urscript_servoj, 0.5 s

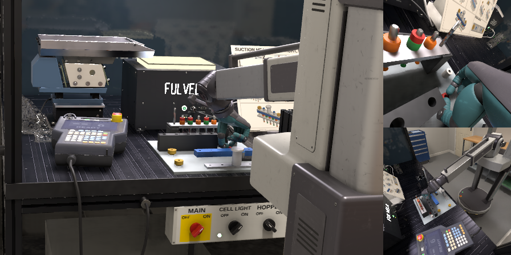R joints -7 77 246 -37 -66 79, 820 -7 11, 0 0 -100, 49 -87 0, 0, tips 18 36 104, 19 58 104, 7 33 78, -9 29 71, -17 30 61. Torso joints 673. Base. Camera -886 638 509, 93 -29 -23, -28 -96 6
servoj([-0.1159, 1.3471, 0.246, -0.6511, -1.1572, 1.3806])
rq_move(255)
set_thumb([0.018, 0.036, 0.104])
set_index([0.019, 0.058, 0.104])
set_middle([0.007, 0.033, 0.078])
set_ring([-0.009, 0.029, 0.071])
set_little([-0.017, 0.030, 0.061])
set_torso([0.673])
set_base([0.000, 0.000, 0.0000])

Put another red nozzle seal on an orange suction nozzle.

servoj([-0.1274, 1.4440, 0.244, -0.6193, -1.2007, 1.2702])
rq_move(254)
set_thumb([0.018, 0.041, 0.101])
set_index([0.020, 0.051, 0.100])
set_middle([0.007, 0.031, 0.072])
set_ring([-0.009, 0.029, 0.065])
set_little([-0.016, 0.031, 0.057])
set_base([0.000, 0.000, -0.0002])
